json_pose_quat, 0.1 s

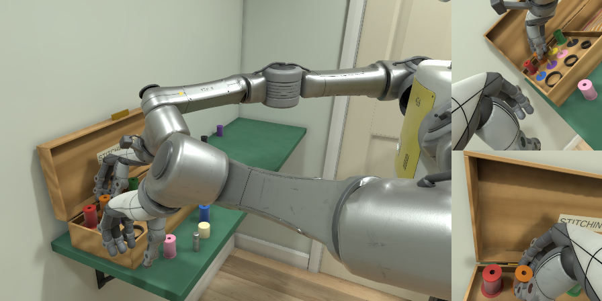R 763 263 87, 20 36 -91, 90 -44 3, 23, tips 15 31 135, 25 70 136, 7 70 135, -11 65 132. L 577 424 116, 10 4 -99, -95 31 -8, 38, tips 14 -24 134, 25 -77 135, 7 -78 135, -11 -79 132. Base. Camera 296 808 498, 29 -87 -39, -95 -32 3
{"right": {"position": [0.763, 0.263, 0.087], "rotation": [0.102, -0.827, -0.520, -0.188], "gripper": 0.023, "thumb": [0.015, 0.031, 0.135], "index": [0.025, 0.070, 0.136], "middle": [0.007, 0.070, 0.135], "ring": [-0.011, 0.065, 0.132]}, "left": {"position": [0.577, 0.424, 0.116], "rotation": [0.050, -0.586, 0.808, -0.014], "gripper": 0.038, "thumb": [0.014, -0.024, 0.134], "index": [0.025, -0.077, 0.135], "middle": [0.007, -0.078, 0.135], "ring": [-0.011, -0.079, 0.132]}, "base": [0.000, 0.000, 0.000]}

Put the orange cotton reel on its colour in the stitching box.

{"right": {"position": [0.764, 0.263, 0.087], "gripper": 0.024, "thumb": [0.015, 0.031, 0.134], "index": [0.025, 0.071, 0.135], "middle": [0.007, 0.072, 0.135], "ring": [-0.011, 0.067, 0.132]}, "left": {"thumb": [0.014, -0.023, 0.134], "middle": [0.007, -0.077, 0.135], "ring": [-0.011, -0.078, 0.132]}}
